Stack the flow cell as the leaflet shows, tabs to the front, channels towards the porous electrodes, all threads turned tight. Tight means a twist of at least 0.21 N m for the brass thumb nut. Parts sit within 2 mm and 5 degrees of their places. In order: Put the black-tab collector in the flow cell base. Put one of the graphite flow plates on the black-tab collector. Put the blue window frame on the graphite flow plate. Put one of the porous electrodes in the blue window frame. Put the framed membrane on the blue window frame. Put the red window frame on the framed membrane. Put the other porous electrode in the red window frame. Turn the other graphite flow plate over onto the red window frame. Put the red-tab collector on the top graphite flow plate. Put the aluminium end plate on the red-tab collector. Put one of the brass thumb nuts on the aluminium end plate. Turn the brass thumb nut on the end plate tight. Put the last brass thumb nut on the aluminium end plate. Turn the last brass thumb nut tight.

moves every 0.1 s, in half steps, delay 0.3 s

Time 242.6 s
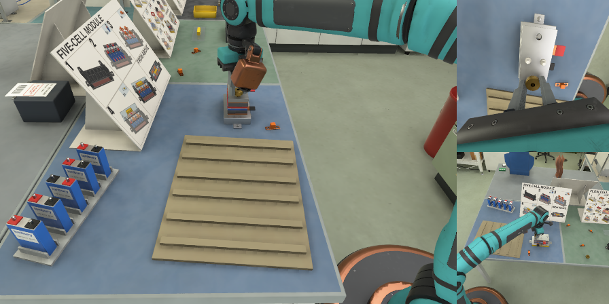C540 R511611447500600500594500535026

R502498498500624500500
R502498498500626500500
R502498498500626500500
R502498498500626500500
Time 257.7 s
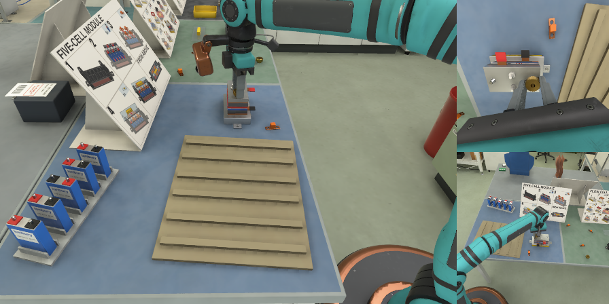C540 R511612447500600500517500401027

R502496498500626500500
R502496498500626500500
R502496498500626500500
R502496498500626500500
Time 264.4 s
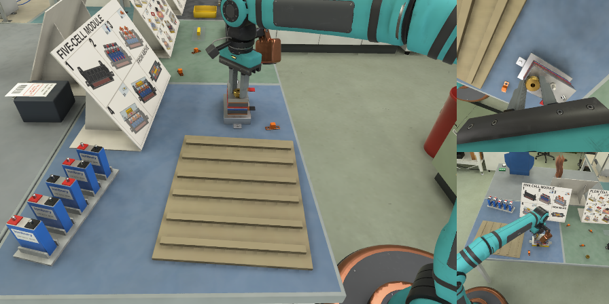C540 R511612447500600500429500570027

R502498498502552500500
R502498498500572500500
R502496498500574500500
R502496498500574500500
R500496498500576500500
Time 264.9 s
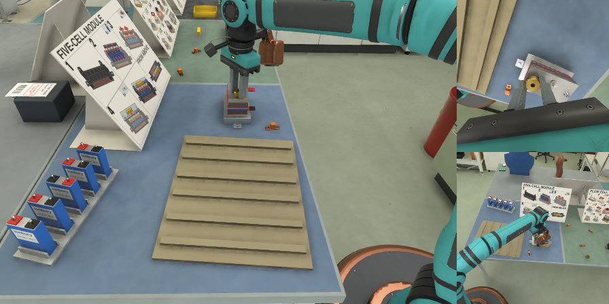C540 R511612447500600501448499585026

R502496498500490500500
hold
hold
hold
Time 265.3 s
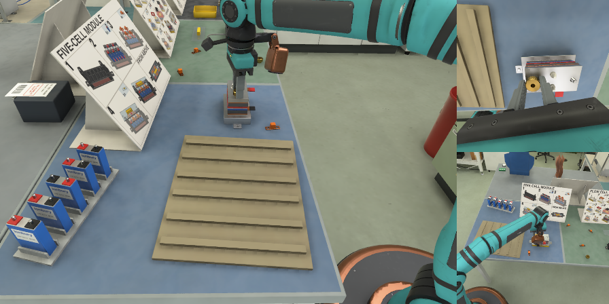C540 R511612447500600500484500599028

hold
R502498498500508500500
R502498498500516500500
R502498498500524500500
R502498498500526500500
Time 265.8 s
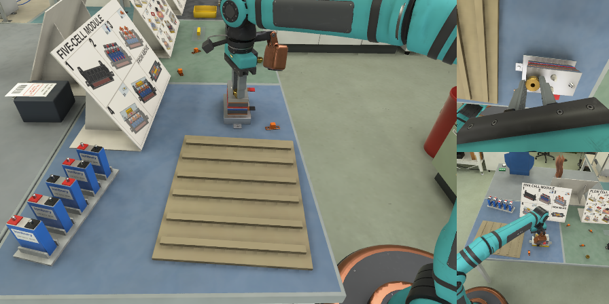C540 R511612447500600500463500593026

hold
hold
hold
R502496498500512500500
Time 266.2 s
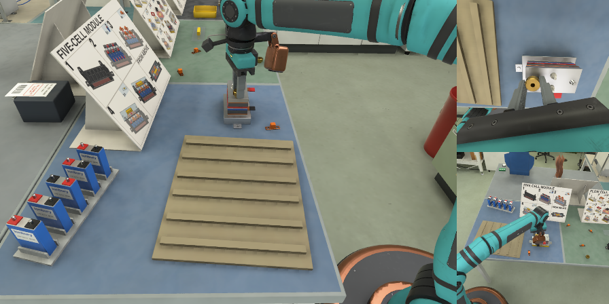C540 R511612447500600500475500597027

R502496498500520500500
R502496498500526500500
R502496498502524500500
hold
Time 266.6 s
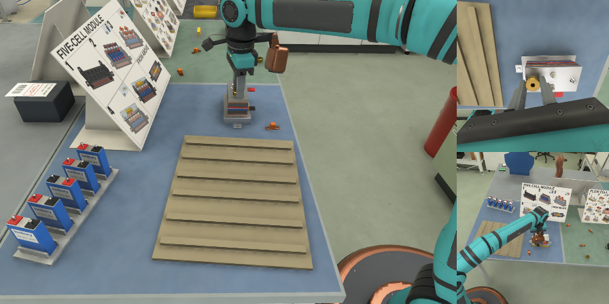C540 R511612447501600500479500598027

R502498498500510500500
hold
hold
hold
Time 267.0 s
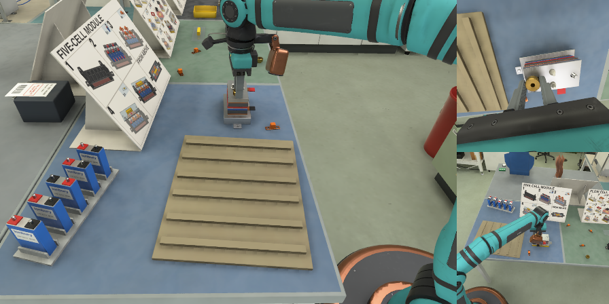C540 R511612447501600501491499600027

R502496498500524500500
R502496498500550500500
R502496498500570500500
R502498498502570502500
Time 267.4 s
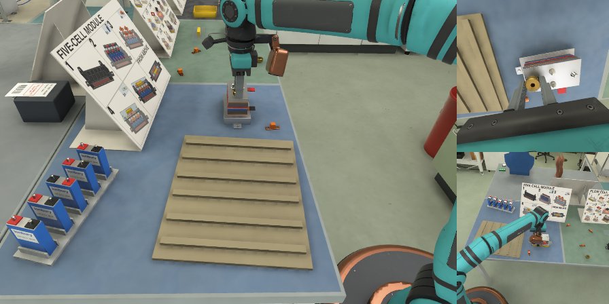C540 R511612447501600500493500600027

R502498498502548502500
hold
R502496498500506500500
hold
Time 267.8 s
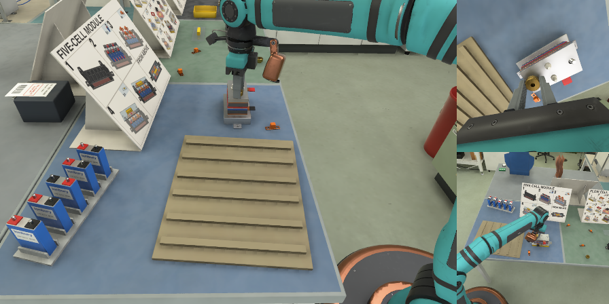C540 R511612447500600500531500595026

hold
R502496498500500500500
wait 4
R502496498500500500510
hold
hold
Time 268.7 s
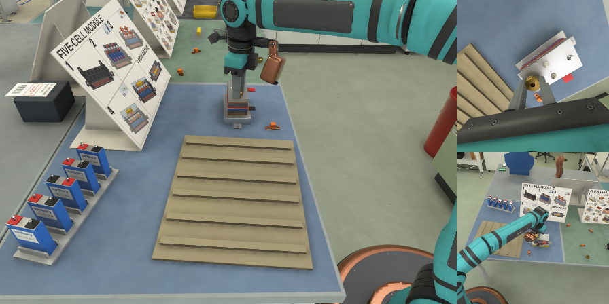C540 R511612447500600500536500593025

R502498498
R502498498500480500500
R502498498500438500500
R502498498500398500500
R502498498500374502500
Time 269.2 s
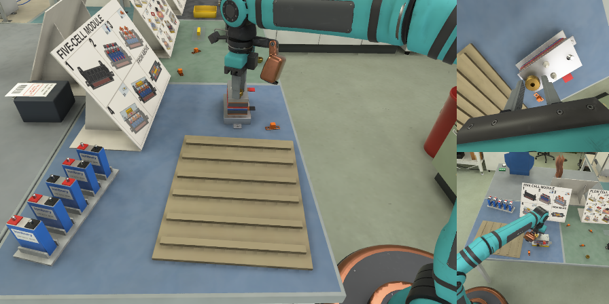C540 R511612447500600500535500594035

R502496498500370502500
R502496498500370502500
R500496498502370500500
R500498498502370500500
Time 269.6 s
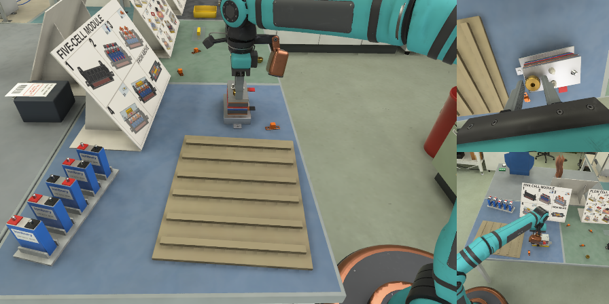C540 R511612447500600500477500597035

R502498498502390500500
R502496498500432500500
R502496498500472500500
hold
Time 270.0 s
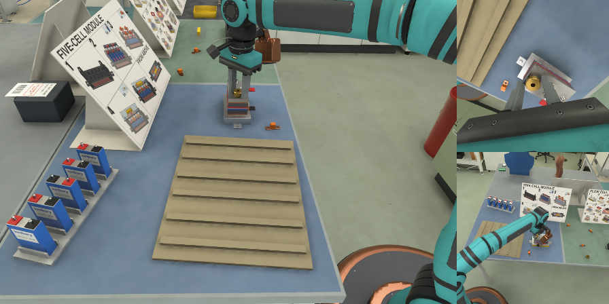C540 R511612447500600500420500560035

R502498498502500500484
hold
hold
hold
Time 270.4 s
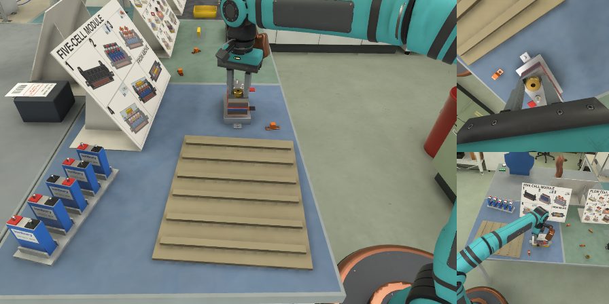C540 R511612447500600500406500533032

R505498497500504500493
R505498497500512500500
R505498497500520500500
R505498497500526500500
R504496499500524500500
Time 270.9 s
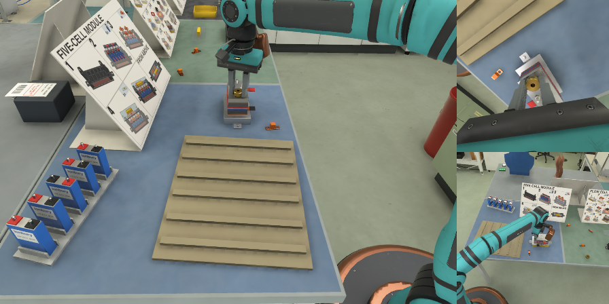C540 R511612447500600500406500534025

hold
hold
hold
R504496499500510500500
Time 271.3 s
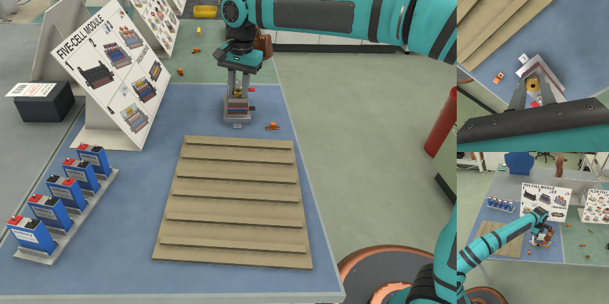C540 R511612447499600500411499545026

R504496499500520500500
R504496499500526500500
R505496497500526500500
R505498497498518500500
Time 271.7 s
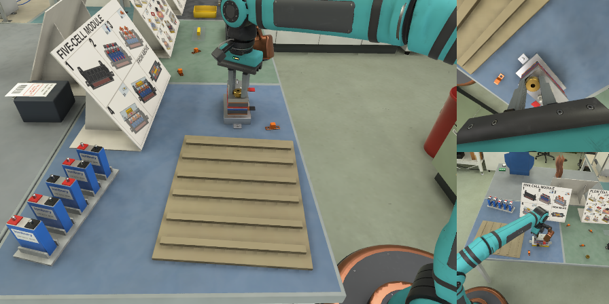C540 R511612447499600500412499548027

hold
hold
hold
R504498499500510498500
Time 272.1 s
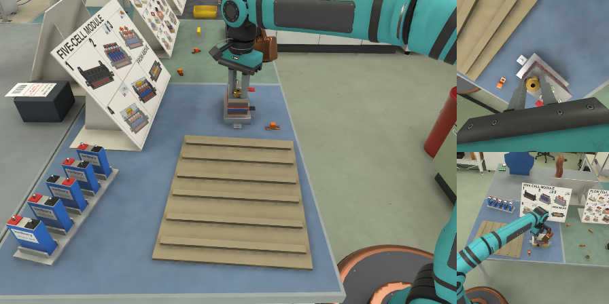C540 R511612447499600500419499558027

R504498499500520498500
R504498499500526498500
R505498497500526500500
R505496497500518500500
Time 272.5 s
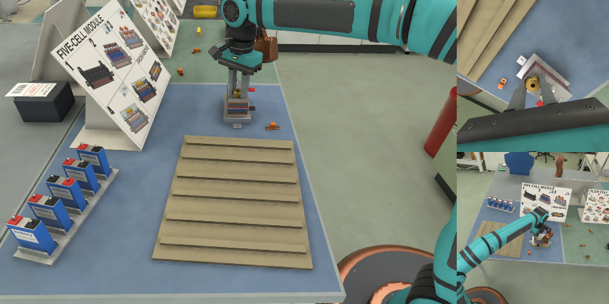C540 R511612447500600500422500562027

hold
hold
hold
R505496497500528500500
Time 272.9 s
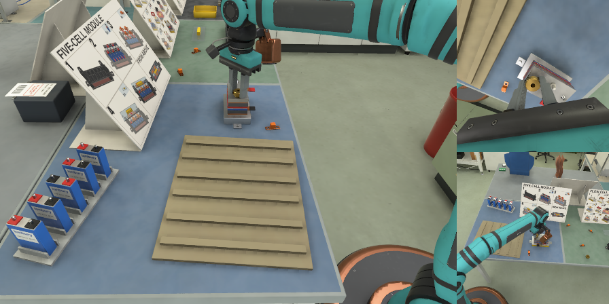C540 R511612447500600500429499570027

R505496497500552500500
R505496497500572500500
R505498497498576500500
R505498497500578500500
R503498496500576500500
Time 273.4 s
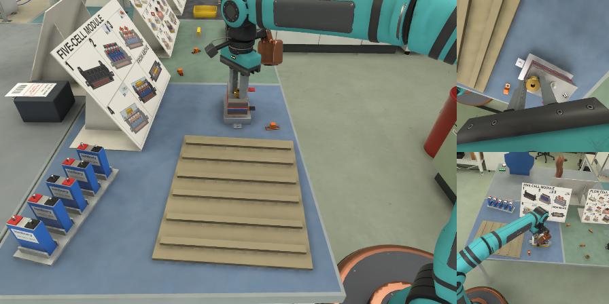C540 R511612447499600501443499582027

R503498496500578500500
R502498498500576500500
R504496499500562500500
R502496498500544500500
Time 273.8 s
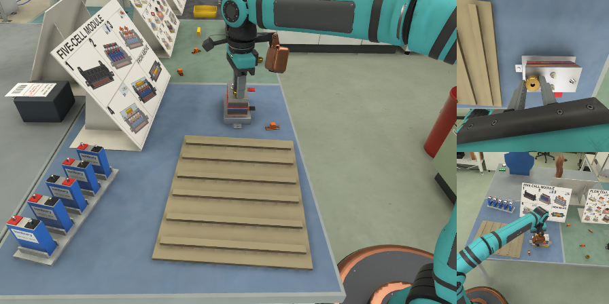C540 R511612447500600501485499599028

R502496498500530500500
R502496498500526500500
R502498498500524500500
R502498498500524500500
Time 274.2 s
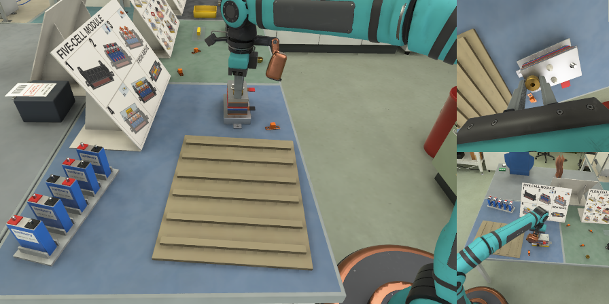C540 R511612447500600501520499598027

hold
R502498498500508500500
hold
hold
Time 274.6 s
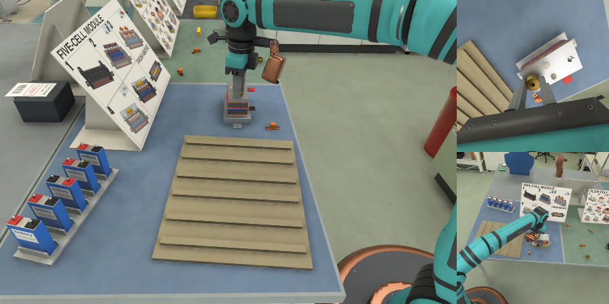C540 R511612447500600500534500594026

R502498498500502502510
hold
hold
R500496498
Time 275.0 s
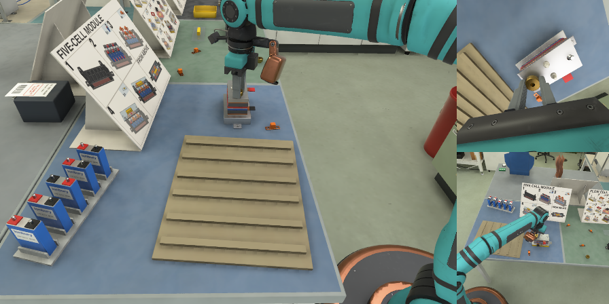C540 R511612447500600500535500594028

R500496498500494500500
R502496498502456500500
R502496498502412500500
R502496498500380500500
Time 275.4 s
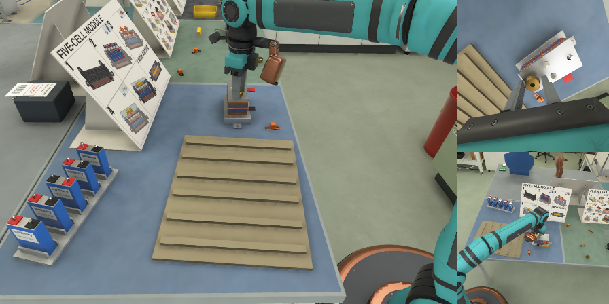C540 R511612447500600500536500593035

R502496498500370500500
R502498498500370500500
R502498498502370500500
R502498498502370500500
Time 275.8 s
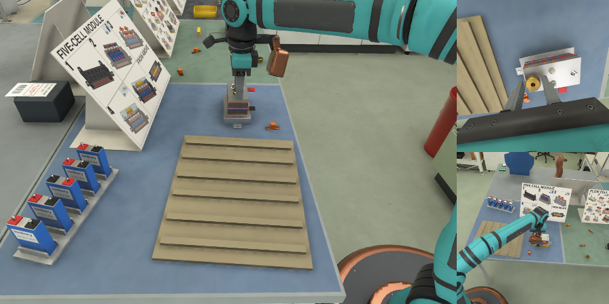C540 R511612447500600500475500597035

R502498498500376500500
R502496498500414500500
R502496498500456500500
hold
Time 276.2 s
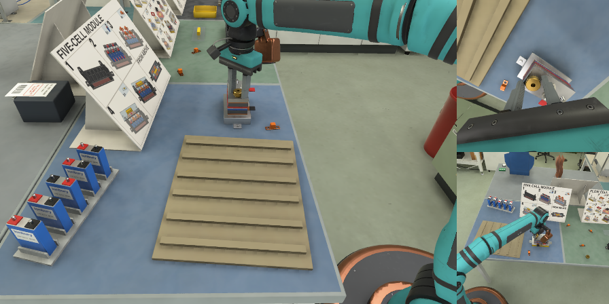C540 R511612447500600500419500558035

R503496496500498500483
hold
hold
hold
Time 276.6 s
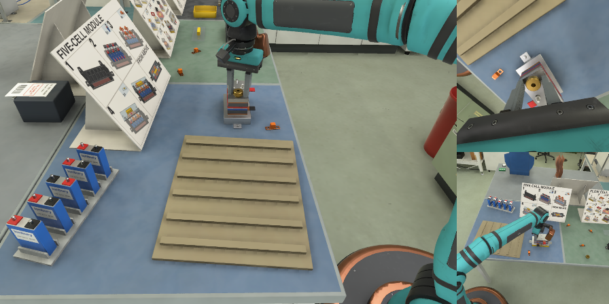C540 R511612447500600500405500533030

R505498497500506500500
R505498497500526500493
R505498497500550500500
R504498499500570500500
R504496499500578500500
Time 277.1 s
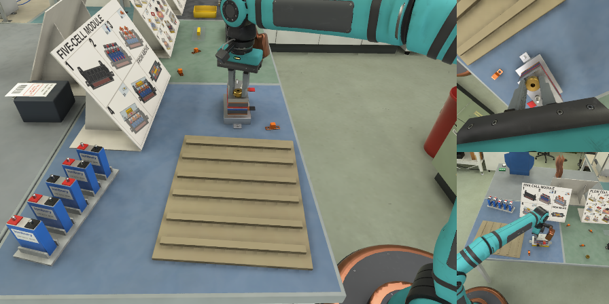C540 R511612447500600500406500534026

R504496499500578500500
R505496497500578500500
R505496497500576500500
R504498499500576500500
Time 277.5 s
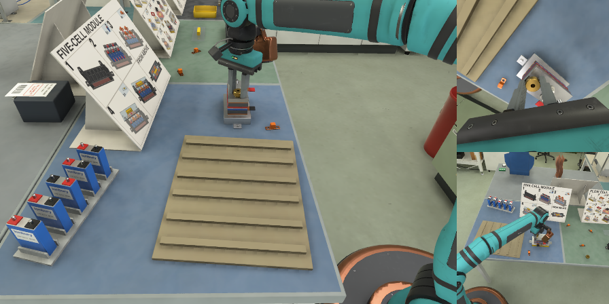C540 R511612447500600500426500567028

R505498497500576500500
R503498496500576500500
R503498496500576500500
R502496498500578500500
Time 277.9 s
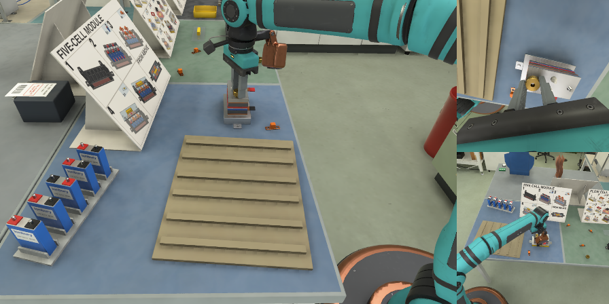C540 R511612447500600500463500593026

R502496498500578500500
R502496498500572500500
R502498498500550500500
hold
